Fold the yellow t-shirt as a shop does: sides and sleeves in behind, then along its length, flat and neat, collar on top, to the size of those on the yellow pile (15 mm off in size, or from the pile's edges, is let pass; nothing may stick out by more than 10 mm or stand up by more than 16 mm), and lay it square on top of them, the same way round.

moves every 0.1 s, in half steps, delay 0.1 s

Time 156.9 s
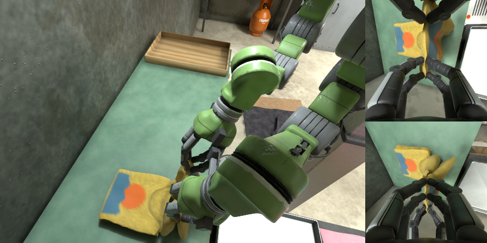C550 R513613312462589475592534483000t519495648i518510649m482508648r482492648e579591382 L508614285472595515594530483001t517507648i518489648m482491647r482507648e577590320

R482506505500500500500 L482506507
R480504507 L480504507498500500500
R476502508500500500500 L476504508498500498500
R475502508502500498500 L475502508498498496500
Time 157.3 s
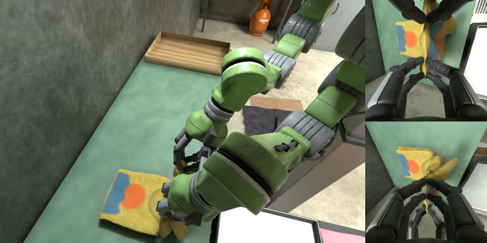C550 R508614313462589475592534483000t519495648i518510649m482508648r482492648e577590382 L503616286472595514594530483001t517507648i518489648m482491647r482507648e575592320

R473502508 L473502508498498496500
R471502508 L473502508498498494500
R471502508500500500500 L471502510498498494500
R471502508e488494499 L471502510498498494500e476484496
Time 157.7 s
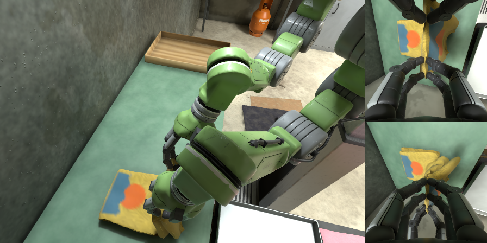C550 R502615314464590476593533484000t519495648i518510649m482508648r482492648e574588382 L497617287476596512595526483001t517507648i518489648m482491647r482508648e571591318

R471506510500500500500e490498499 L471504510498498494500e476480496
R471508510500498500500e480492497 L471506508496500494500
R471510508e480490497 L469508508496500494500
R469512508e480490499 L469510508496498494500
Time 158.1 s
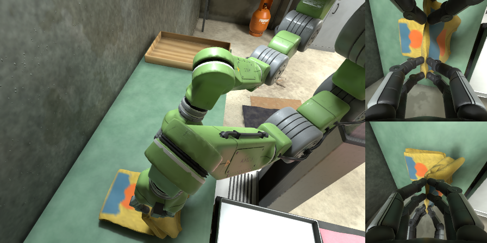C550 R495617316464590476593533484000t519495648i518510649m482508648r482492648e570587382 L491618288480598510596521483001t517507648i518489648m482491647r482508648e566588317

R471514508e482492499 L471512508498498494500
R471516510 L471512508498498494500
R473516508 L473514508498498494500
R474518508 L473516508498500494500
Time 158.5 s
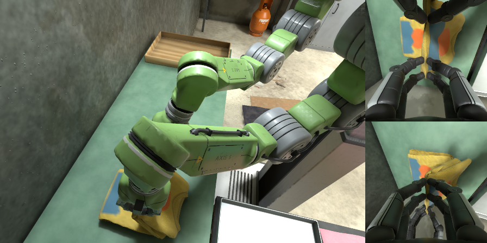C550 R489620317464590476593533484000t519495648i518510649m482508648r482492648e566585382 L484621290485599508597516484001t517507648i518489648m482491647r482508648e559588316

R476518508498498502500 L476516508498500494500
R484510507 L486508505
L496502504
hold
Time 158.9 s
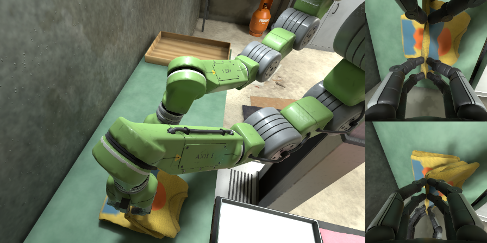C550 R484624318464590475593533485000t519495648i518510649m482508648r482492648e564585383 L479624291489599507598512484001t517507648i518489648m482491647r482508648e554587316

hold
hold
hold
hold
hold
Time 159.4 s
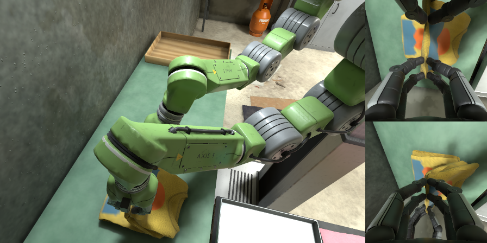C550 R484624318464590475593533485000t519495648i518510649m482508648r482492648e564585383 L480624291488599507598513484001t517507648i518489648m482491647r482508648e554588316

hold
hold
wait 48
R492508503500500502500 L492506503500498498500
R482516505498498504500 L482514505500498496500
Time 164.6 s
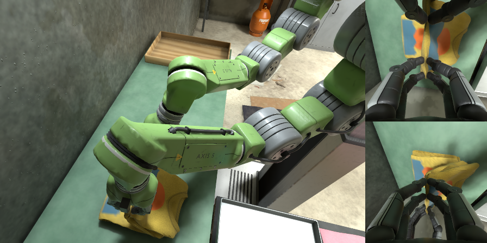C550 R484624318464590475593533485000t519495648i518510649m482508648r482492648e564585383 L479624291488599507598513484001t517507648i518489648m482491647r482508648e554588316

R478522508498498504500 L476520508500500494500
R479524510498498504500 L476522508500500494500
R480522507498498506500 L480520507498500494500
R482522507496500506500 L482518505498500496500
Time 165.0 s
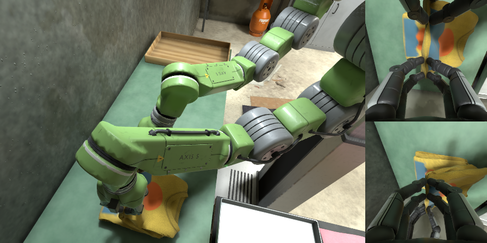C550 R479629319462589474592536486000t519495648i518510649m482508648r482492648e562585384 L474629292493600506599508485001t517507648i518489648m482491647r482508648e549587315

R486518505496500506500 L484516505500500496500t501484492
R488520505498500506500 L486516505500500496500
R486518505498498506500 L486516505
R488518505498498506500 L486516505498500498500
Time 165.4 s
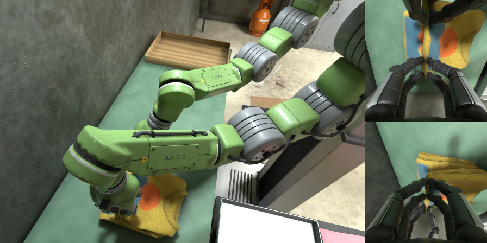C550 R475633319458587473591539486000t519495648i518510649m482508648r482492648e562587385 L471633293497600506599504484001t517507648i518489648m482491647r482508648e545587315

R490516507 L488516505498500496500
R492516505498500506500 L488512505
R492514505498500506500 L492512505500498498500
R494514504 L494512502500498498500
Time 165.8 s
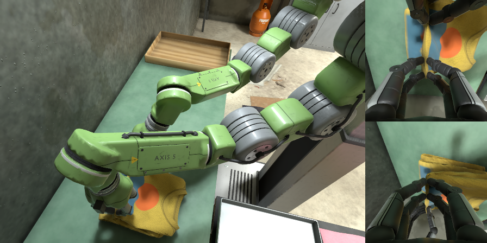C550 R473637320456585472590542486000t519495648i518510649m482508648r482492648e562588386 L468637293499600505599502484001t517507648i518489648m482491647r482508648e541587315

R494510504498500504500 L494508502500500498500
R496508502 L496508502
R498506502500498504500 L496506502
R500504502500498504500 L498504502
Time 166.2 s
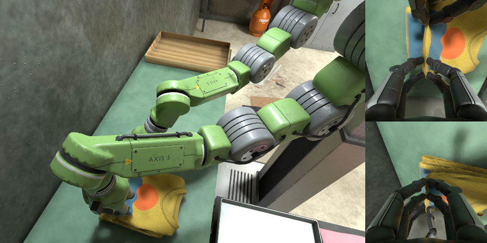C550 R471639321454584471589544486000t519495648i518510649m482508648r482492648e562589386 L466639293500600505599501485001t517507648i518489648m482491647r482508648e539587314

L500500504
R502500502 L502500504500500498500
hold
hold
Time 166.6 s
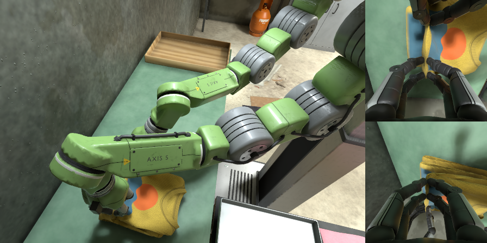C550 R471640321453583471588545487000t519495648i518510649m482508648r482492648e562589386 L466640294501600505599500485001t517507648i518489648m482491647r482508648e539587314

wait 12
R502498502
hold
hold
hold
hold
hold
hold
hold
hold
hold
hold
hold
R502498502
R500498502500500502500 L500498500
R498498502 L496498502
R496498502498500504500 L494498502498500498500
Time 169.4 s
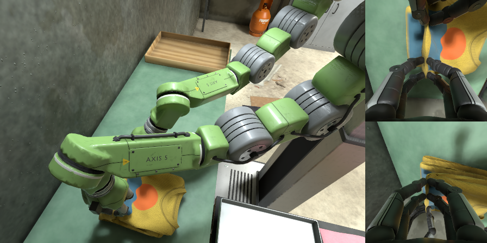C550 R470640321453583471588546487000t519495648i518510649m482508648r482492648e562589386 L466640294501600505599500485001t517507648i518489648m482491647r482508648e538587314

R492500503498500504500 L492500503498500496500
R492502505498500506500 L490500503500500496500
R490500505500500506500 L488500503500500496500
R490502505500500506500 L488500505500500496500
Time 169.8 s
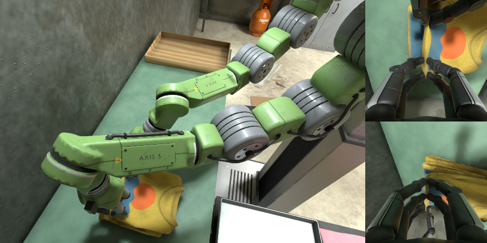C550 R468640321450581470587548486000t519495648i518510649m482508648r482492648e562589387 L464640294503600505599497484001t517507648i518489648m482491647r482508648e535585314

R488502503498500506500 L486502505498500494500
R488504505498498506500 L486502503498500494500
R488502505498498506500 L486502503498500494500
R488504505498500504500 L486502505500500494500
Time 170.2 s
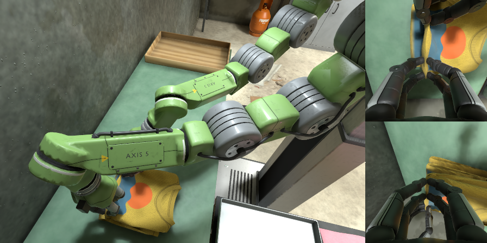C550 R466641321447579470585551487000t519495648i518510648m482508648r482492648e561589387 L460641294508600504599493484001t517507648i518490648m482491647r482508648e530582314

R490504505498500504500 L488502505500500494500
R492502503498500504500 L490502503500500494500
R494502502498498504500 L494502502498500496500
R496502502 L496500502498500496500
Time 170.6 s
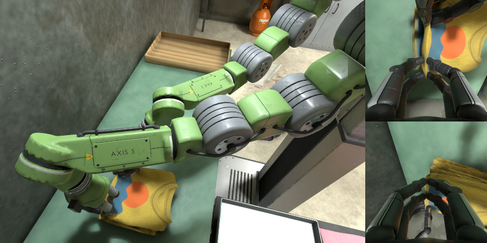C550 R463643322445578469584553486000t519495648i518510648m482508648r482492648e560589387 L457642295512599503598488484001t517507648i518490648m482491647r482508648e525578313

R498502504498500502500 L498500502
L498498504
L502500504500500500500
L502496502
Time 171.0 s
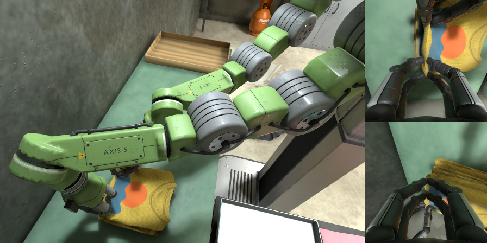C550 R462643322444577468583554486000t519495648i518510648m482508648r482492648e560589387 L456643295514599503598486484001t517507648i518490648m482491647r482508648e522576313

R502498502
hold
hold
L504498502
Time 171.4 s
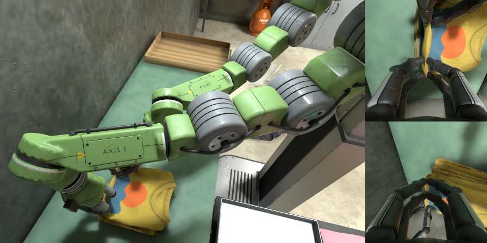C550 R462643322444577468583554486000t519495648i518510648m482508648r482492648e559588387 L456643295514599503598486484001t517507648i518490648m482491647r482508648e522576313

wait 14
L502500502
R502500502 L500504502
R500502502 L500508502
R500504504 L498512502
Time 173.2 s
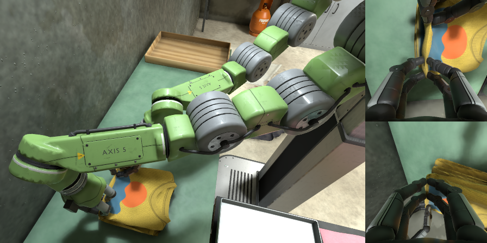C550 R461644322444577468583554486000t519495648i518510648m482508648r482492648e559588387 L456644295515599503598486484001t517507648i518490648m482491647r482508648e522576313

R500502504 L498510504
R500500502 L500506504
hold
hold
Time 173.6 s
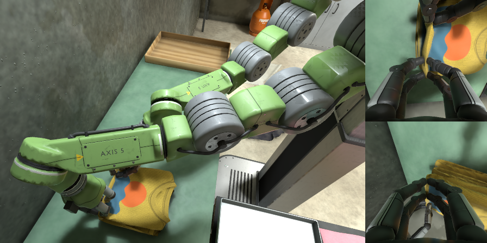C550 R461644322444577468583554486000t519495648i518510648m482508648r482492648e559588387 L455646295515599503598486484001t517507648i518490648m482491647r482508648e521576313

hold
hold
R502498504t499515492i500476488m500478488r500523488 L500498502m500520490
R500496504t499507495i500485492m500487492r500514492 L498498502500500502500t501492495i500515492m500511494r500487492
R500494504t499492498i500501497m500503497r500497497 L498496502500500504500t501507498i500498497m500495499r500504497
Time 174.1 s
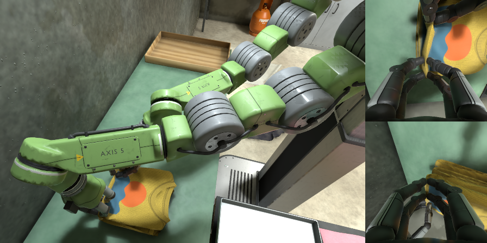C550 R461644322444577468583554486000t519495648i518510648m482508648r482492648e559588387 L455646295514599503598486484001t517507648i518490648m482491646r482508648e521576313

R500492504t499483499i500513498m500514498r500485498 L498496502500500506500t501517499i500486498m500484500r500516498
Rt500482500i500517500m500516500r500482500 L498496504t501518500i500483500m500482501r500518500
R500494504i500513501r500486501 L498496504500500504500
R500494502t500496500r500494500 L498496504500500504500t500504500i500494500m500494500r500506500
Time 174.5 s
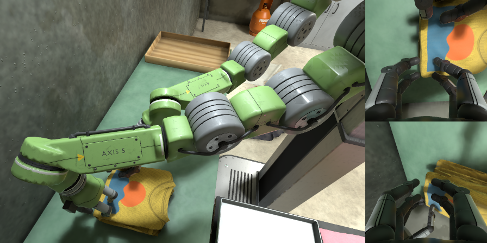C550 R460644322444577468583554486028t519477646i518521646m482521646r482479646e558588387 L453646295512599503598489484031t519525647i518477646m482477647r482523646e521577313

R500492502m500502500r500499500 L496496502500500506500i500498500m500499500
R502494504 L496496502
R500494504 L498496502502500504500
R500494504 L498496504502500504500
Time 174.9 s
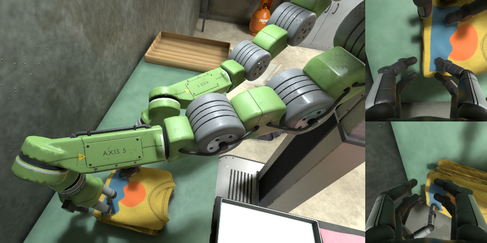C550 R460643323444577468583554486032t519475646i518524647m482524646r482476647e558587387 L452646296509600503598492484036t519526647i518474646m482474647r482526646e522577313

R502490504 L498496502500500504500
R511480509 L500490502
R521468515 L502484502500500502500
R527462518 L502480504
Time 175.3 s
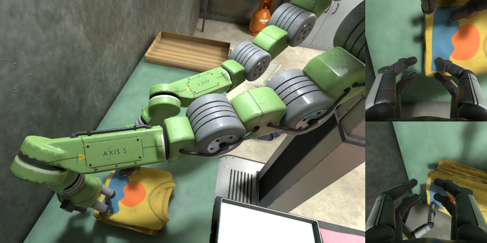C550 R460640324444577468583554486033t519476646i518524647m482524646r482476647e559588388 L451645296507600504599494484036t519526647i518474646m482474647r482526646e522578313

R532464522 L504480504
R534466524 L502480504
R534468526498498498500 L502482502
R536472529 L500480500
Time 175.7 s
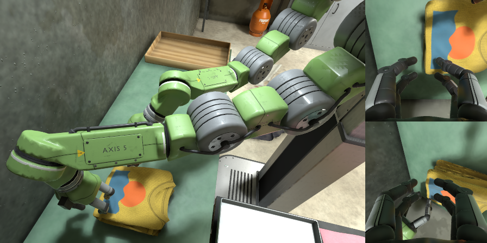C550 R467633328444576468583555486033t519476646i518524647m482524646r482476647e564594392 L451641296506600504599495484036t519526647i518474646m482474647r482526646e522577313

R537476533 L502482500
R539482535 L502482502
R537484537 L504484504
R537488539 L502484504
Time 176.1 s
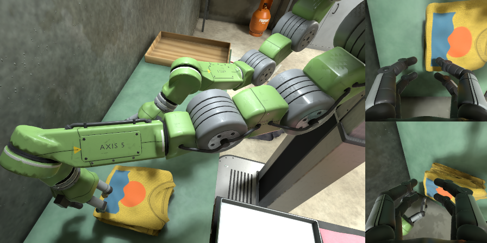C550 R474629334445576466583554486033t519476646i518524647m482524646r482476647e570599397 L450638296506600504599495484036t519526647i518474646m482474647r482526646e522575313

R537490539 L502486502
R535496542 L502486502
R531498542500500498500 L504488502
R529500540 L502488502
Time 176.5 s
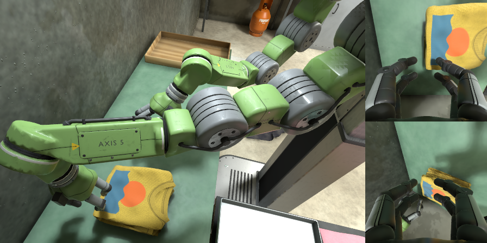C550 R481628343445576466583554486033t519476646i518524647m482524646r482476647e576604402 L450636296506600504599495484036t519526647i518474646m482474647r482526646e522574313

R527500538 L502488502
R525502534 L502490502
R520502533 L502492502
R516502527 L502492502
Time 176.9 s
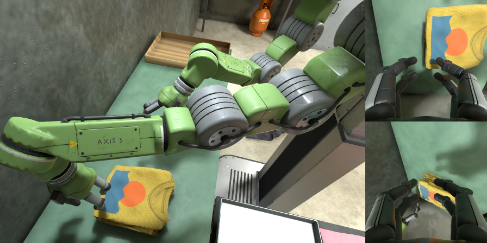C550 R486628350445577466583553486033t519476646i518524647m482524646r482476647e581608407 L450634296506600504599495484036t519526647i518474646m482474647r482526646e521573313

R514502521
R511502515 L504494502
R507500510
R504500506
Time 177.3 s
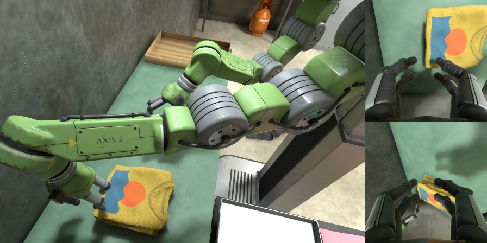C550 R488628354446577466584553486033t519476646i518524647m482524646r482476647e584609410 L450633296506600504599495484036t519526647i518474646m482474647r482526646e521572313

hold
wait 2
L507496508
L509498513
L516498525498500502500
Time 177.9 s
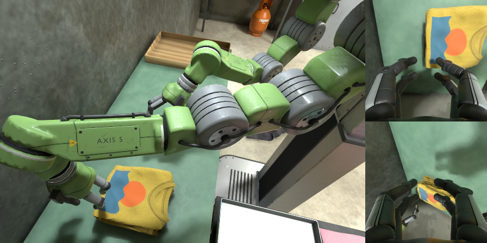C550 R488629354446577466584553486033t519476646i518524647m482524646r482476647e585609410 L450633297506600504599495484036t519526647i518474646m482474647r482526646e522572313

L520500533e521526519
L527502542498500502500e526532524
L530504548
L530506548498502502500
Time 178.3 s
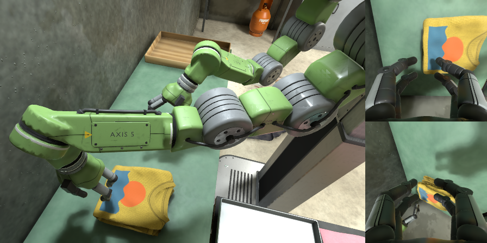C550 R488629354446577466584553486033t519476646i518524647m482524646r482476647e585610410 L454634303505600503599496484036t519526647i518474646m482474647r482526646e526578317

L530508548498502502500
L529510544498500502500
L529512540498500502500
L524516532498500502500
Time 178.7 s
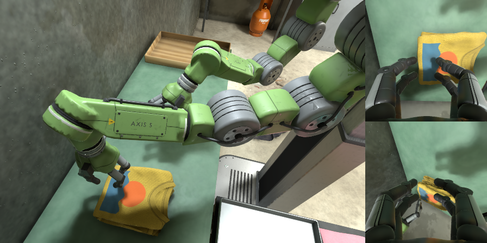C550 R488629354446577466584553486033t519476646i518524647m482524646r482476647e585609410 L459635312503600502599498483036t519526647i518474646m482474647r482526646e534583322

L522516528498502502500
L520516521498500502500
L517516515498500502500
L511522509
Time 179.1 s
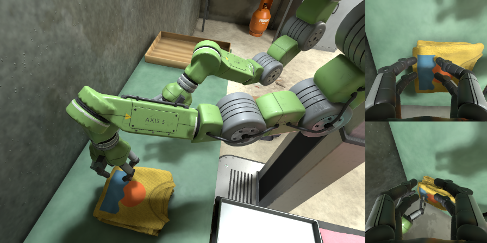C550 R488629354446577466584553486033t519476646i518524647m482524646r482476647e585609410 L463639318501600500599499483036t519526647i518474646m482474647r482526646e539587325

L504526506
L502526502
L502524500
L504522500
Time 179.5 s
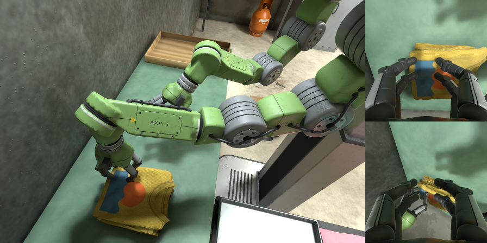C550 R488629354446577466584553486033t519476646i518524647m482524646r482476647e585609410 L464644319500600500599500483036t519526647i518474646m482474647r482526646e541590326

L502518500
L502514502
R502498502 L502512502
L504508502
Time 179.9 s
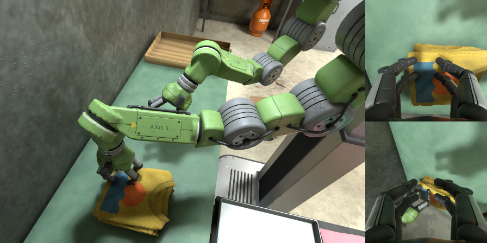C550 R488629354446577466584553486033t519476646i518524647m482524646r482476647e585609410 L464648318500600500599500483036t519526647i518474646m482474647r482526646e541592326

L504506502
hold
Lr500500501
L502498500i500501500
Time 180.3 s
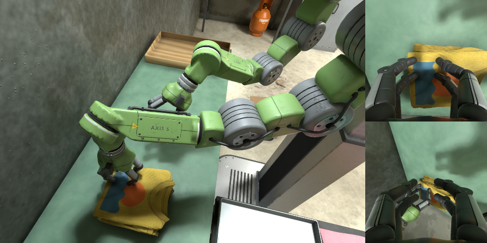C550 R488629354446577466584553486033t519476646i518524647m482524646r482476647e585609410 L464650319500600500599500483037t519526647i518474646m482474647r482526646e541592326

L502492500
L502482500
L504474502r500501500
L504466502
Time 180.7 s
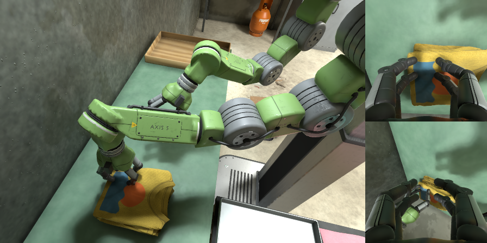C550 R488629354446577466584553486033t519476646i518524647m482524646r482476647e585609410 L464648318500600500599500483036t519526647i518474646m482474647r482526647e541591326

L502462502
L502464502
L502468502
L502476502
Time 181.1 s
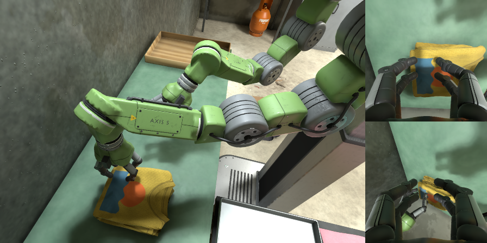C550 R488628354446577466584553486033t519476646i518524647m482524646r482476647e585609410 L464641319500600500599500483036t519526647i518474646m482474647r482526647e541589326

L502484502
L502492502
hold
hold
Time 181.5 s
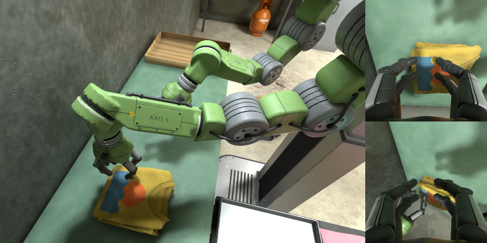C550 R488629354446577466584553486033t519476646i518524647m482524646r482476647e585609410 L464638319500600500599500483036t519526647i518474646m482474647r482527647e541587326

R505496518498504498500t500494500i500506500m500506500r500494500 L506496502t500495500i500505500m500505500r500494500
R511496535496508498500t500489500i500512500m500512500r500488500 L508496503
R513496545496512498500t500485500i500516500m500516500r500484500 L515496509t500495500i500505500m500505500
R514496549496512496500t500483500i500518500m500517500r500482500 L519494513t500496499i500505499m500505499r500495498
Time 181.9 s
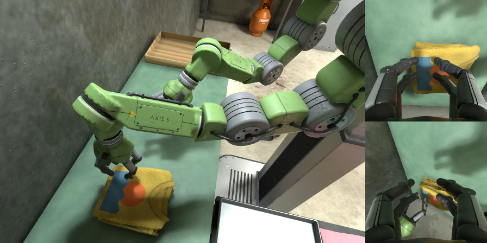C550 R489628358445577467584552482049t519467646i518532647m482532647r482468647e586610411 L465638319500600500599500483027t519522647i518478646m482478647r482522647e541587326

R512494551496514496500t500483500i500518500m500518500r500482500 L527494516t500499500i500501500m500502500r500499500e521510507
R512496551496514496500t500483500i500518500m500518500r500482500 L529492518e523512506
R512496553496514496500t500486500i500518500m500518500r500482500 L535494519500502500500
R514494555496516496500t500484500i500517500m500517500r500483500 L538492521
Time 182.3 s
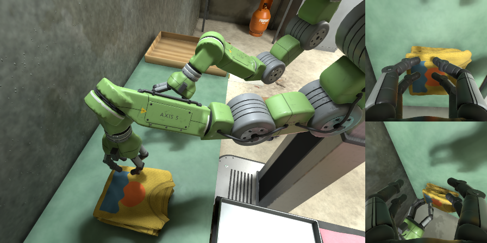C550 R491627368444577470583549473093t519445647i518554647m482554647r482446647e590611415 L470637322500600500599500483023t519520646i518480646m482480646r482520647e545589327

R514496555496516496500t500489500i500511499 L542494523
R514496551496514496500 L544494523
R512496549496512496500 L544498525
R509496547496512496500 L542502525500502498500
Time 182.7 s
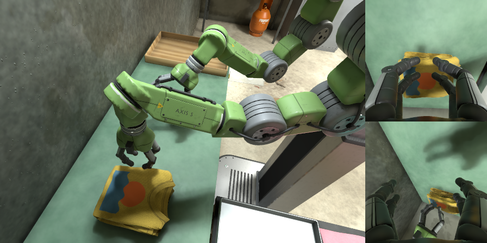C550 R493627379443578473581546463120t519432647i518568647m482568647r482432647e594612419 L478636326499600500598501482024t519520647i518480646m482480647r482520647e553590329

R509496541496512498500 L540506523
R509496535498512498500 L538508521
R508496529498510498500 L535514519500502500500
R508498524498506498500 L533518516
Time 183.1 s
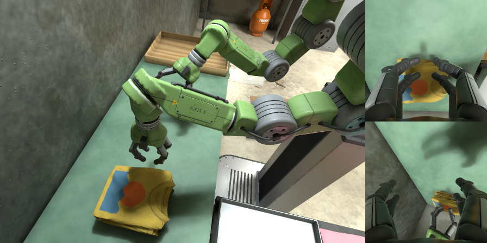C550 R495626388442578476578543455120t519432647i518568646m482568647r482432647e596613421 L486637331500600499598500481024t519520647i518480646m482480647r482520647e561592331

R505500518500504498500 L529524512
R503498512 L523526510
R502498506500502500500 L517530509
L513530507500502500500
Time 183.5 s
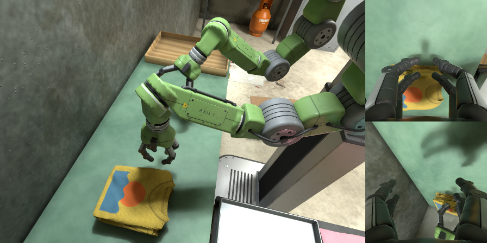C550 R495626391443579477577542453120t519432647i518568646m482568647r482432647e597613422 L491643333500600499598500481024t519520647i518480646m482480647r482520647e567595331

L510530505
L508528501
L506524502
L504520500
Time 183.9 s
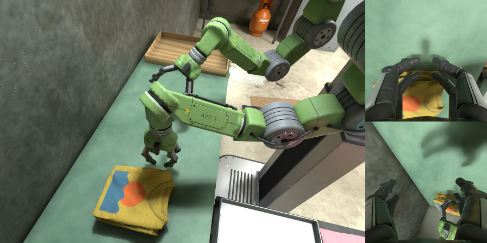C550 R495626391442578477577542452120t519432647i518568646m482568647r482432647e598613422 L493649334500600499598500480024t519520647i518480646m482480647r482520647e569598331

L504514500
L502510500
hold
hold
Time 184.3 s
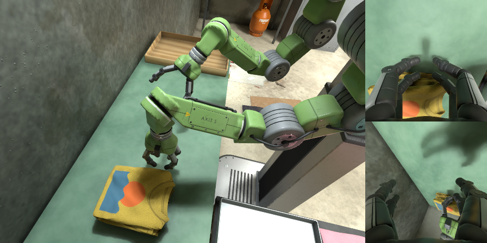C550 R495626391442578477577542452120t519432647i518568646m482568647r482432647e598613422 L493652334500600499598500480024t519520647i518480646m482480647r482520647e570599331

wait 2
L502498498
L502498496
L501498492
L499498490
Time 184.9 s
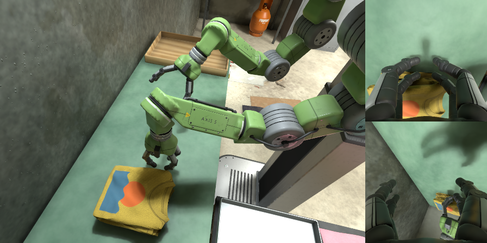C550 R495626391442578477577542452120t519432647i518568646m482568647r482432647e598613422 L493652333500600499598500480024t519520647i518480646m482480647r482520647e569599331

L499500488
L499500490
L499498490
L499496490
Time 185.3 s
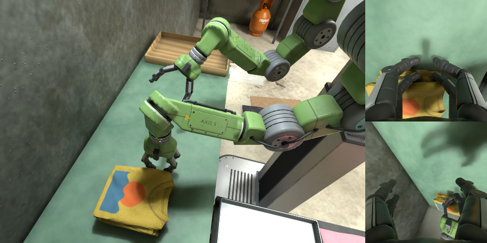C550 R495626391442578477577542452120t519432647i518568646m482568647r482432647e598613422 L492652331500600500598500480024t519520647i518480646m482480647r482520647e569599331

L499498490
hold
L502498496
hold
